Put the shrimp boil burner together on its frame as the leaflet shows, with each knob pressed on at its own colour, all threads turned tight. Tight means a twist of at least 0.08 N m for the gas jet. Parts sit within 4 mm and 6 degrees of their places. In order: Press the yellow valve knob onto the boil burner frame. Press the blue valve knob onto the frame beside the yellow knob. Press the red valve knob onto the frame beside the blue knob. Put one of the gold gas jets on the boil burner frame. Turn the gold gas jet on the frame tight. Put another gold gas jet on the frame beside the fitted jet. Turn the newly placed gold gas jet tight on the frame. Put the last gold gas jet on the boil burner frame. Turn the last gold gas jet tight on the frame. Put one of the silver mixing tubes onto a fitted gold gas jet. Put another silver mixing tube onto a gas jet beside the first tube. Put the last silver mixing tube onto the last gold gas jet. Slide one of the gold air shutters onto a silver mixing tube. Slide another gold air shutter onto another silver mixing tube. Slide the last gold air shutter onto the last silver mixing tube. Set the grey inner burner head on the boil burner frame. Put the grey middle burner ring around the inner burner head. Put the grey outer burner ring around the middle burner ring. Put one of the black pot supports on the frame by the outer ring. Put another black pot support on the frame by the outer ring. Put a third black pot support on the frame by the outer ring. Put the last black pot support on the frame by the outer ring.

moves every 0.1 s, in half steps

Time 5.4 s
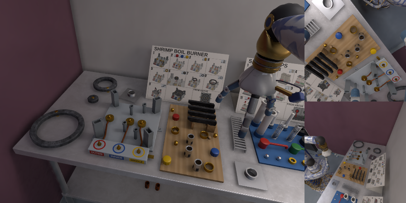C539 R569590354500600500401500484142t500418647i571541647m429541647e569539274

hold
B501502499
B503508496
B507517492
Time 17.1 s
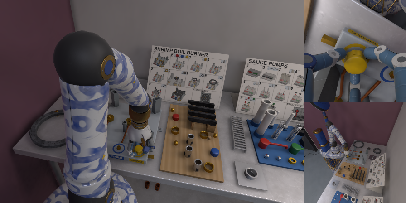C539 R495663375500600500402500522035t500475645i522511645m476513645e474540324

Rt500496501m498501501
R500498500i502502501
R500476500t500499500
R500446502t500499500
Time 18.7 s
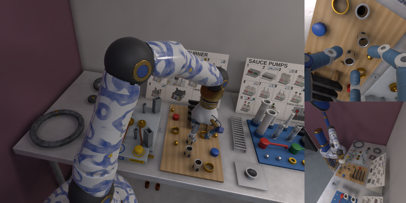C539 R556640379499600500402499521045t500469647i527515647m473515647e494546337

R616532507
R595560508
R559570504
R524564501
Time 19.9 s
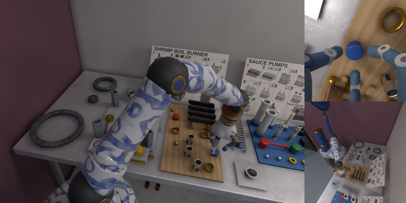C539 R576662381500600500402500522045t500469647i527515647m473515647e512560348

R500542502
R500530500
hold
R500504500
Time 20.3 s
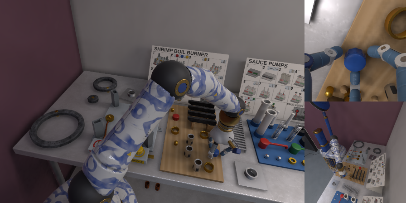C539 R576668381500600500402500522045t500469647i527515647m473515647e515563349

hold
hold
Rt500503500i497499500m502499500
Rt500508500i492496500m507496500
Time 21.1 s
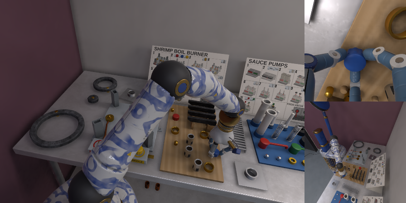C539 R576668381500600500402500522030t500476646i520511646m480512646e514563350

Rt500511496i485492493m515492493
Rt500523488i471483480m529483480
R500496500t500527484i466481474m533481474
R498476500t500526485i467481475m532482476
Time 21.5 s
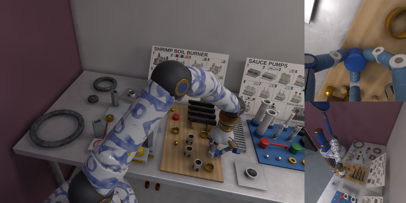C539 R576668381500600500402500522026t500478644i518511645m482510645e514563349

R496452500t500525486m531483477
R482424500t500525486m532482476
R462406498i467480474
R433410497
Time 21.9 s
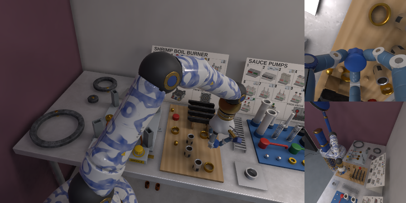C539 R571651381501600501402500522026t500479644i518511645m482510645e508556345

R409428498500498500500
R391452498
R381472497
R379488499498498502500
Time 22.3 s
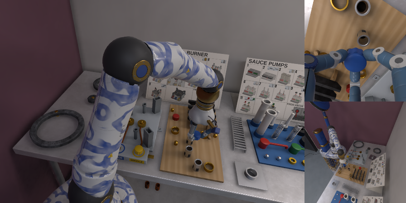C539 R551642381501600501402501521026t500479644i518511645m482510645e491545335

R377496498
R377498498498498502500
R377500498
R375500498500498502500
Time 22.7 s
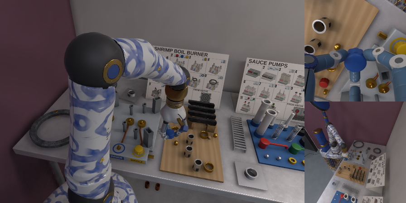C539 R521642380501600500402501519026t500479644i518511645m482510645e478540325

R375500498
R377500496498498502500m533483476
R377502498498498502500
R377508498
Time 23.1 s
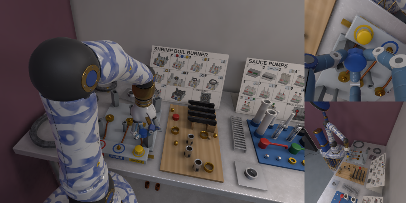C539 R495642379502600500402502518026t500479644i519511645m482510645e470539314

R381518497500498504500
R397542497
R417564497
R450566500
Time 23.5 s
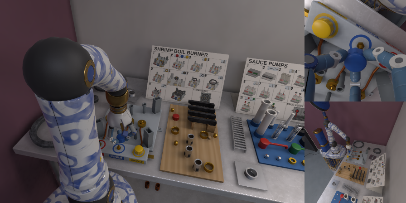C539 R475652379501600500402501517026t500479644i519511645m482510644e468539314

R478554500
R494532499
hold
hold
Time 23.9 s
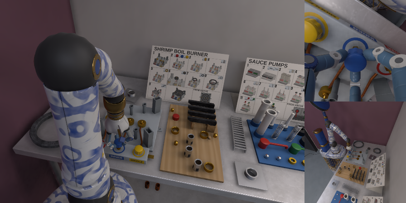C539 R474658379500600500402500518026t500479644i519511645m482510644e470539319

hold
R500504502
R500510502
R500514500
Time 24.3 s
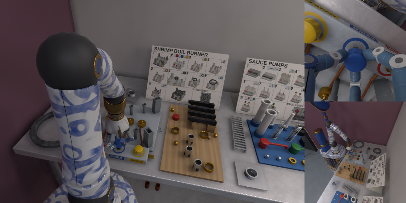C539 R474659379500600500402500518026t500479644i519511645m482510644e470539321

R500516500
R500518500
R500518500
R500518500
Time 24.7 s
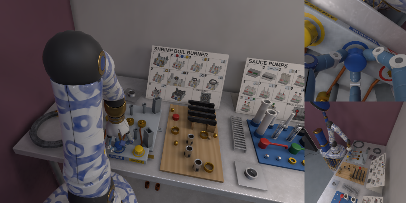C539 R474663379500600500402500518026t500479644i519511645m482510644e471539324

R500518500
R500522500
R500526500t500525486i467481476m532482477
R500526500
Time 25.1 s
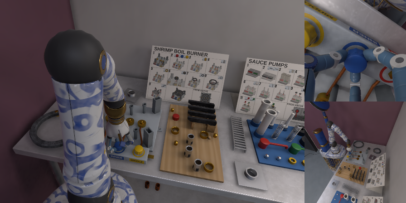C539 R474663379500600501402500518026t500479644i519511644m483510644e471539325

hold
R500518500
R500510500
R500502500
R500494500
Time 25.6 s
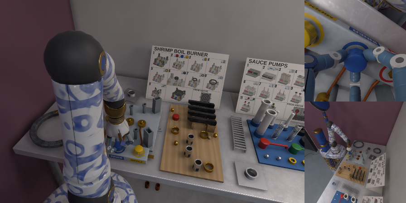C539 R474663379500600500402500517026t500479644i519511644m483510644e471540324

R500494500
hold
hold
R500500500
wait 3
Rt500516493i478488488m521488488
Rt500503499i496498499m504498499
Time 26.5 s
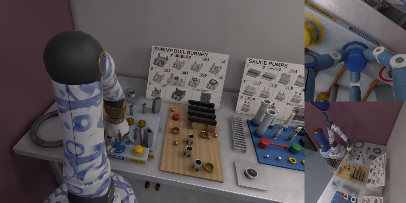C539 R474663379500600500402500518026t500478644i519511645m483510644e471540324

Rt500499500i501500500m499500500
Rt500499500i501501500m499501500
Rt500499499i501501499m499501499
Rt500498500i501501500m499501500
Rt500497500i502501500m498501500
Rt500498500
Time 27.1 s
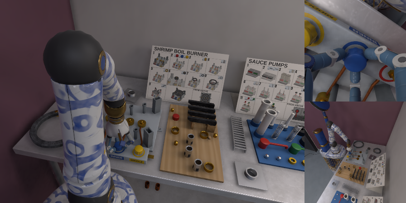C539 R474663379500600500402500518034t500474645i522512645m479512645e471540324

Rt500499500i502501500m498501500
Rt500499501i503502501m496502501
R500488500t500497501i503502501m496503501
R502464500t500497501m496502501
R509436507500502500500t500497501i502501501m497502501
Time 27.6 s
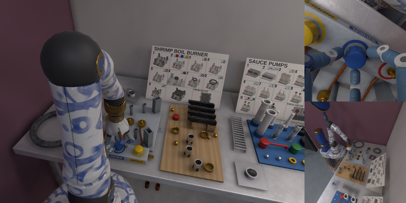C539 R474659379500600500402500518042t500471646i525514646m475514646e470539321

R526414521500510500500
R549412541498520500500
R571434561498528500500
R589464575500534500500
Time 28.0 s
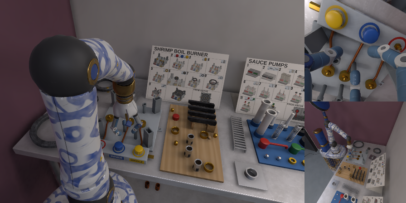C539 R483643387500600500405500530045t500469646i527515647m474515646e470539318

R598486582500540498500
R600496584500544498500
R600500584500546498500
R600502584502548498500
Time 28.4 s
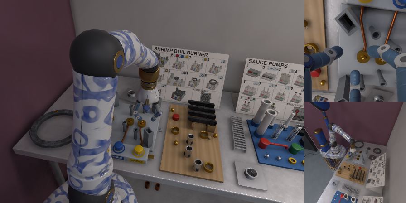C539 R504641404500600499418501558045t500469646i527515647m474515646e478543336

R600502584502548498500
R600504584502544500500
R600508584502542500500
R595522580502538498500
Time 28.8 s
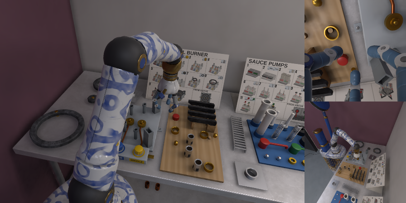C539 R525641422499600499441501581045t500469646i527515647m474515646e489553354

R584548571502532498500
R564564555502524498500
R540564532504514498500
R518552514504506498500
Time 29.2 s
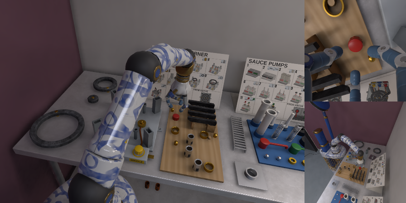C539 R539652433499600499457501590045t500469646i527515647m473515646e498567367

R504528504
hold
hold
R496516500
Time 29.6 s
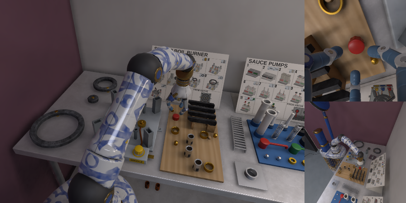C539 R539656434500600500457500590045t500469646i527515647m473515646e498568368

R494534501
R496546498
R498548498
R498540498
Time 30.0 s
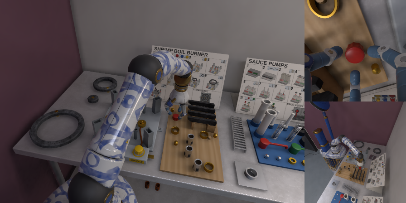C539 R538665434500600500457500590045t500469646i527515647m473515646e499570370

R498526500
R500512500
hold
hold
hold
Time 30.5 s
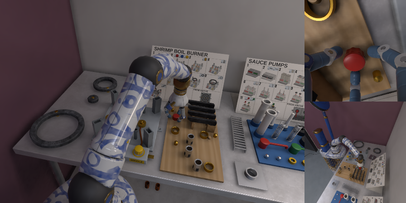C539 R538668434500600500457500590045t500469646i527515647m473515646e499571371

R500500500t500505500i495498500m504497500
Rt500510500m509495500
Rt500504500i495498500m506497500
Rt500505500i495497500m504498500
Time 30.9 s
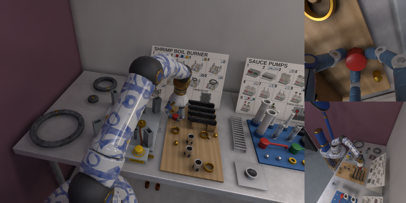C539 R538668434500600500457500590033t500476646i522513647m480512647e499571371

Rt500501500i498498500
Rt500510496i487493494m513493494
Rt500519491i476486486m524486486
Rt500522489i472484482m528484482
R500488498t500518491i477487486m523487486
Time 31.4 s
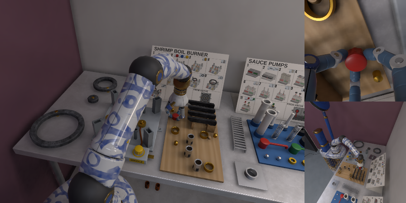C539 R538668434500600500457500590027t500479646i520511646m482510645e499571371

R498464498t500513494i483490490m517491491
R485436492t500512495i484490492m516492492
R466416480
R440420464t500513494i482490490m517491491
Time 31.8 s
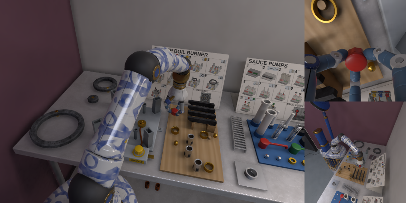C539 R535656432501600500457500590027t500479646i520511646m482510646e496564366

R418442451500500502500t500515493i479489489m519490490
R401466441t500517492i477488487m521489488
R394486435498498502500i477487486m522488487
R392496435
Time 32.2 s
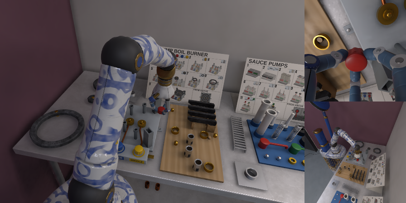C539 R515648420500600501457499590027t500479646i520512646m482510645e484551352

R392500437i477487487
R392500435
R392500435498498502500
R392500435
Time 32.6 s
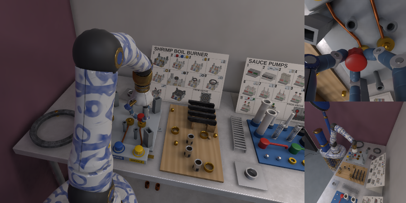C539 R493648406500600501456499590027t500479646i520511646m482510645e475543338

R390500436
R390500436498498500500
R392502435
R396512437
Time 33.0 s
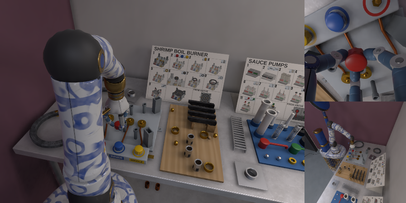C539 R470648393501600500455500589027t500479646i520511646m482510645e469540325

R401524441
R420536452m522489488
R453544471500498504500
R481538488
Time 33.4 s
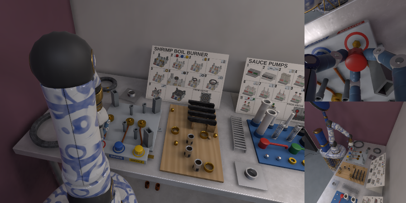C539 R453655383500600501455500589027t500479646i520511646m482510646e467539322

R496518496
Rt500514493i481489490m519491490
Rt500511495i485491493m515494493
hold
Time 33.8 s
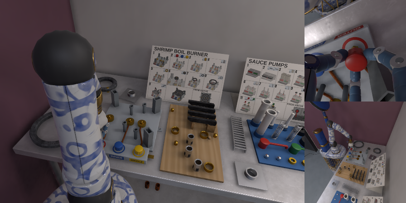C539 R453657382499600501454499589027t500479646i520511646m482511646e467539323

R500502500i484491492m515493492
R502508498
R502512498
R502516500
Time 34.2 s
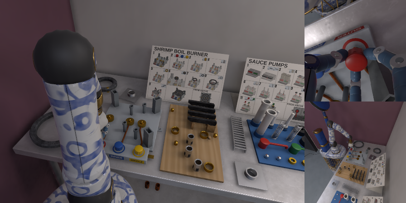C539 R453659382499600501454499589027t500479646i520511646m482511645e467540324

R500516500
R500518500
R500518500t500512494i483491491m516492492
R500518500
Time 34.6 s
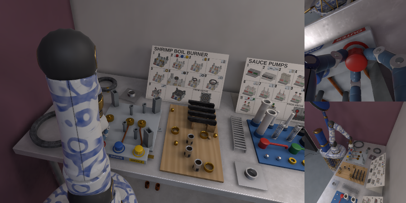C539 R453662382499600500455499589027t500479645i520511646m482511645e467540328

R500520500t500513494i481490490m517491491
R500524500t500518492i475487486m523488487
R500526500t500523488i470483480m529483480
R498526500t500526486i467481477m532481477
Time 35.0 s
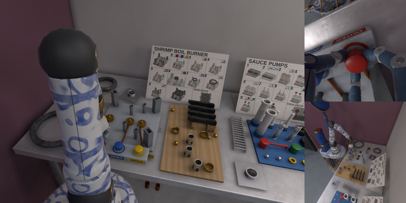C539 R453663382499600501454499589026t500480644i520511644m483510644e467540329

R498520500t500526485i466481476m532481476
R498512500t500527485i466481476
R500504498m533482476
R500494498
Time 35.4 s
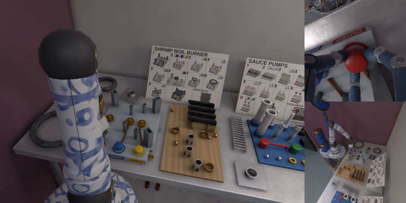C539 R453663382499600501454499589025t500480644i520511644m483509644e467540328

R498492500
R498492500
hold
Rt500526485i467481476m532482476
hold
R500500500t500525486i467481477m531482477
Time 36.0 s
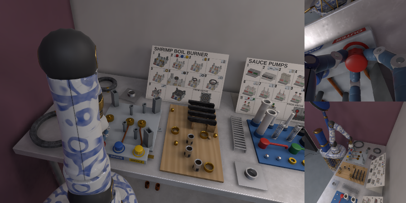C539 R453663382499600500454499589026t500480645i520511645m483510644e467540328

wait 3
Rt500516492i479488488m520488488
Rt500503499i496498499m504498499
Rt500499500i501500500m499500500
Rt500499500i501501500m499500500
Rt500499500i501501500m499500500
Rt500498500i501501500m499501500
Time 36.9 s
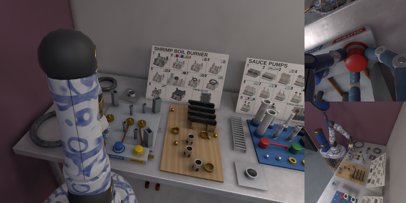C539 R453663382499600501454499589031t500477645i522513646m480511645e467540328

Rt500494500i504502500m495503500
Rt500493501i505503501m493505501
Ri504502501m494504501
Rt500497501i502501501
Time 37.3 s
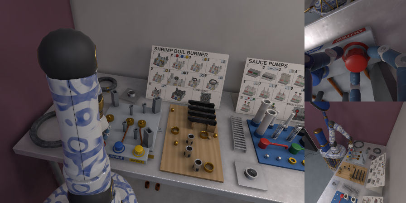C539 R453663382499600501454499589044t500470646i526515646m474515646e467540328

R500488500
R500464500
R510436501500498500500
R531414505500494498500
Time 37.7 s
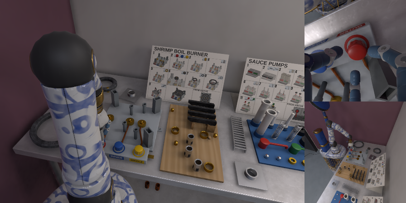C539 R455653382499600501453499588045t500470647i527515647m473515646e467539321

R559414508498488498500
R588436510498480500500
R610460512498476500500
R620482513500472498500
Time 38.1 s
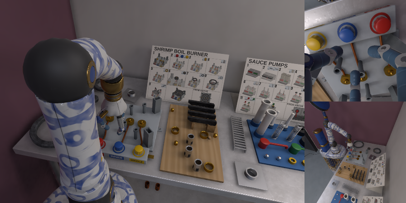C539 R471641384499600500443499582045t500470647i527515647m473515646e469539313

R624494514500470498500
R626500514500468498500
R626502514500468496500
R626502514500468496500
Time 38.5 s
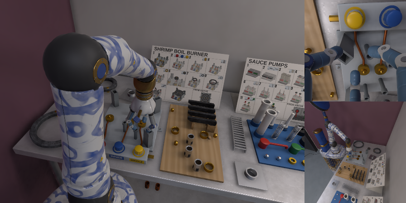C539 R501641388499600500424499565045t500470647i527515647m473515646e472539320

R626502514500470496500
R626508514500472498500
R620522513500474498500
R608548512500478496500
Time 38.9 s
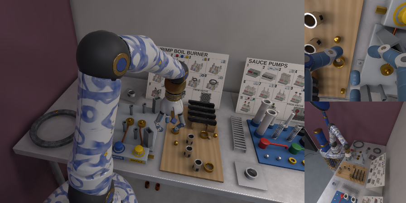C539 R526644391499600500412499548045t500469647i527515647m473515646e480542333

R581564509502484496500
R549564505502490498500
R520548500
R506526499
